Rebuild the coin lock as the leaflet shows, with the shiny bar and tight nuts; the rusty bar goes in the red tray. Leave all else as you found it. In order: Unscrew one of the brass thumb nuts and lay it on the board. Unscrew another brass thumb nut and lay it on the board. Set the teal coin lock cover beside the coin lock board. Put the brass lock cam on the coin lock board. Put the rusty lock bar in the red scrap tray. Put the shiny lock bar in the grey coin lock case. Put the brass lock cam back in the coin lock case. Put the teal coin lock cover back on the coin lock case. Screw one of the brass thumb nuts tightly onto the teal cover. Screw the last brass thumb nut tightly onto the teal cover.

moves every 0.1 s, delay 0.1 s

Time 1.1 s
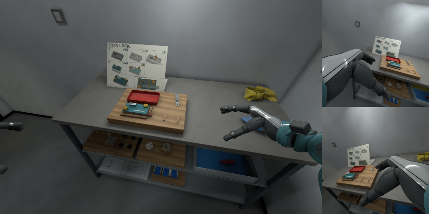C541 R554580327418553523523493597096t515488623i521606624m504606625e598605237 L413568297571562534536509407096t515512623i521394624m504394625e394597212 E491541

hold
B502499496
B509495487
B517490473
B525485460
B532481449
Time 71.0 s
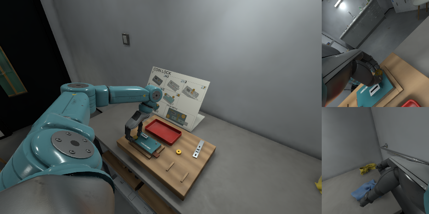C534 R612583223484553583597494522096t515488623i521606624m504606625e552608145 L471618368500600500570500571018t515469623i524436625m506435625e437553345 E555534

L500500500500484500500t501488497i499506499m500506498
L499500500500471500500
L499500500500456500500t501488496i499507498m500506498
L499500500500446500500t502486496i499508498m499507498
L499500500500443500500t502484495m499508497
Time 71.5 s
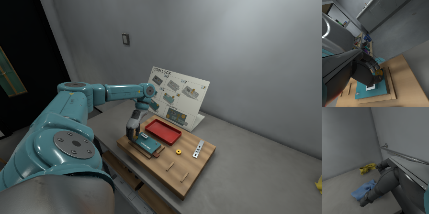C534 R612583223484553583597494522096t515488623i521606624m504606625e552608145 L471618368500600500516500599017t515468624i524436625m506436625e434551344 E555534

L499500500500443500500t502482494i499509497m499509497
L499500500500443500500
L500500500500443499500t502481494i498509497e473464483
L500500500501443499500
L499500500500455499500
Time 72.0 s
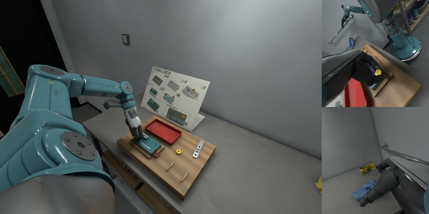C534 R612583224484553584597493522096t515488623i521606624m504606625e552608145 L471618368500600500423500564016t516468624i524437625m506437625e421535336 E555534

L499500500500477500500
hold
Lt501483495
hold
Lt501488496i499507498m500506497
Lt500496499i500502500m500502500
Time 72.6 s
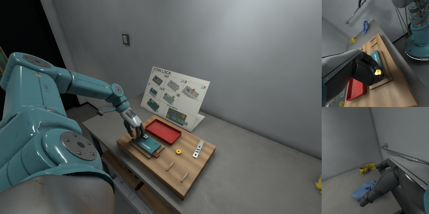C534 R612583224484553583597494522096t515488623i521606624m504606625e552608145 L470618368500600500412500547017t516468624i524436625m506436625e419531334 E555534

L501501500500503500500t500501500i500499500m500499500
L501500500500511500500t500501500i500499500m500499500
L500500500500522500500t500501500i500498500m500498500
L501500500500537500500t500501500m500498500
L501500500500550500500
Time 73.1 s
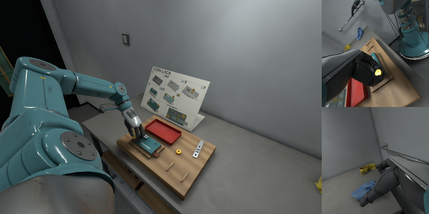C534 R612583224485553583597493522096t515488623i521606624m504606625e552608145 L471618368500600501431500572022t516470624i524434625m506434625e422536337 E555534

L501500501499556500500
L501500501500558501500t499500499i500501500
L501500500500558501500
L501500500500558501500t500501500
L501501500500558501500
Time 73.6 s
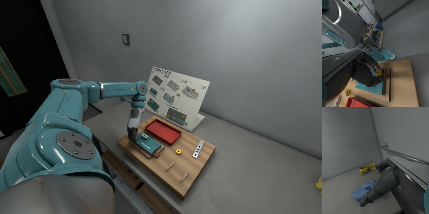C534 R612583223485553583597494522096t515488623i521606624m504606625e552608145 L471618368500600500527500596022t515471624i524434625m506433625e434551344 E555534

L501501500500554500500e510504504
L501500500500535500500t500501500i500499500
hold
hold
Lt500501500m501500500
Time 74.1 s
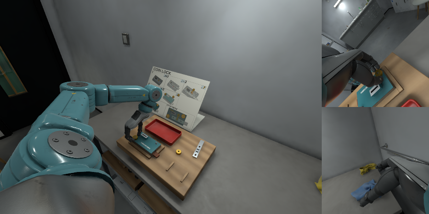C534 R612583223485553583597493522096t515488623i521606624m504606625e552608144 L471618369500600500571500571024t515473624i524433625m506433625e437552345 E555534

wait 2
Lt500499500i500503500m500502500
Li500501500m500501500
L500500499500499500500t500493499i499504499m500504499
L500500500500497500500t501486496i499507498m500507497
L500500500500489500500t501482494i499509497m499509496
L500500500500479500500
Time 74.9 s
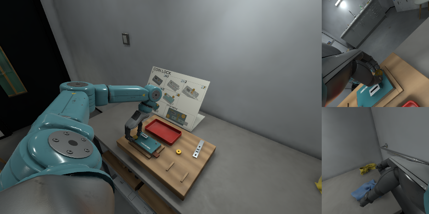C534 R612583223484553583597494522096t515488623i521606624m504606625e552608144 L471618368500600500566500575017t515468623i524436625m506436624e437552345 E555534

L499500500500463500500t502484495i499509497m499509497
L499500500500450500500
L499500500500444500500m500508498
L500500500500443500500t503484495
L500500500500443500500
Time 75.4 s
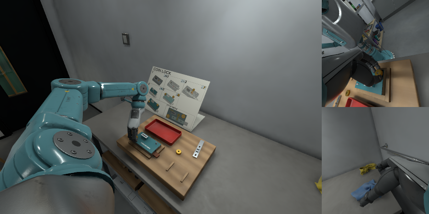C534 R612583223484553583597493522096t515488623i521606624m504606625e552608145 L471618368500600500486500599016t515468623i524437625m506437624e430547342 E555534

L499500500500443500500
L499500500500443500500
L499500500500446499500
L499500500500465499500
hold
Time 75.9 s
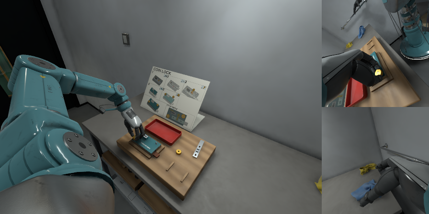C534 R612583224485553584597493522096t515488623i521606624m504606625e552608145 L470618368500600500412500548016t516468623i525437625m506437625e420530335 E555534

hold
hold
hold
Lt501492498i499505499m500504499
L501500500500503500500t501500500i500500501m500501500
L501499500500511500500t500501500i500499500m500499500
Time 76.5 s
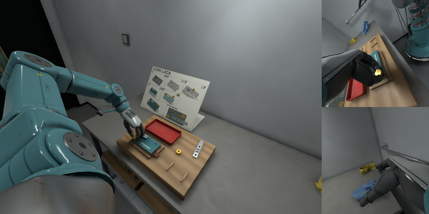C534 R612583223485553583597494522096t515488623i521606624m504606625e552608145 L471618368500600500413500549018t516469624i525436625m506437625e419530335 E555534

L500499500500522500500t500501500i500498500m500498500
L500500500500537500500i500499499
L501500500500550500500t499500500
L501501500500556501500
L501501501500558501500
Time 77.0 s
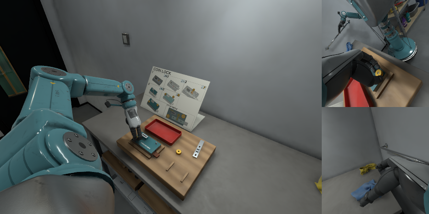C534 R612583223485553583597494522096t515488623i521606624m504606625e552607144 L471618368501600500465500594021t516471624i525435625m506435625e427544341 E555534

L501500500500558501500t500500499e525525511
L501500500501558501500
L501500500501558500500
L501501500500554501500
L501500500500534501500
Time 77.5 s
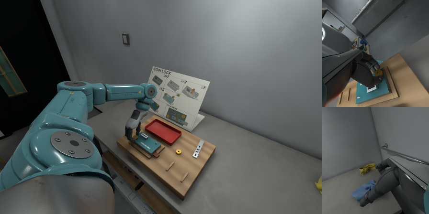C534 R612583223485553583597493522096t515488623i521606624m504606625e552608145 L471618368500600500562500578022t516471623i525435625m506434625e436552345 E555534

L501500500500513501500
L500501500500502500500i500501500
Lm500500499
L500500500
Lt499499502i499502501m501500500
Lm501499501
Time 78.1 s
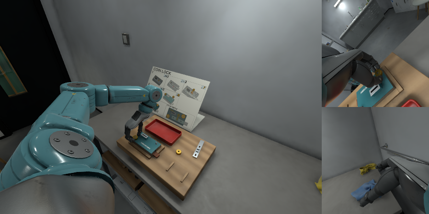C534 R612583223485553583597494522096t515488623i521606624m504606625e552608145 L471618368500600500571500571021t516471623i525435625m506434624e437553345 E555534

L500500500500499500500t500501501i499499501
Lt501497499i499501499m500502499
L500500500500493500500t501494498i499503499m500504499
L500500500500484500500
L500500500500471500500t501493498i499504499m500504499
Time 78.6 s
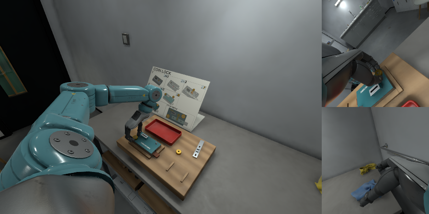C534 R612583223484553583597494522096t515488623i521606624m504606625e552608145 L471618368500600500565500576020t515470624i524436625m507435625e437553345 E555534

L500500500500456500500t501491497i499505498m499505498
L500500500500446500500t501490497i499506498
L499500500500443500500t501489497
L499499500500443499500t501487496i499507498m500505498
L500499500500443499500t501485495i499508498m500506498
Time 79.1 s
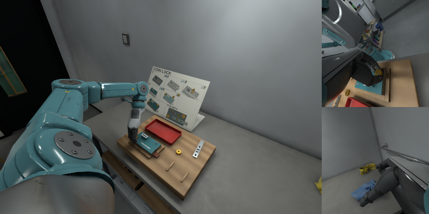C534 R612583223484553583597493522096t515488623i521606624m504606625e552608144 L471618368500600500485500599018t516469623i524436625m506436624e429546342 E555534

L500499499500443500500
L500499499500443500500t501483494i499510497m500509497
L500499500500455499500
L500499500500477499500i498510497
hold
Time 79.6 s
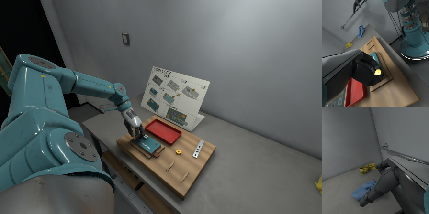C534 R612583224485553584597493522096t515488623i521606624m504606625e552608145 L470618368500600500413500548017t515468623i524437625m506436625e420530335 E555534

Lt501489497i498506498m500506498
hold
Lt501491498i499505499m500504499
Lt500497499i500502499m500502499
L500500501500503500500t500500499i501500500m500499500
L500499501500511500500t500501500i500499500
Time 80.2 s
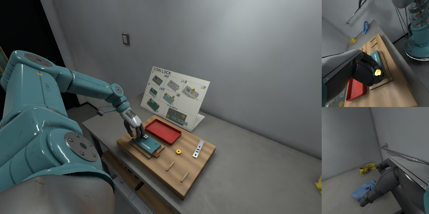C534 R612583223485553583597493522096t515488623i521606624m504606625e552608145 L471618368500600500413500548019t515470624i524436625m507435625e420530335 E555534

L500499500500522500500t500501500i500498500m500498500
L501500500500537500500
L500501500500550500500
L501501500500556500500
L501500500500558501500
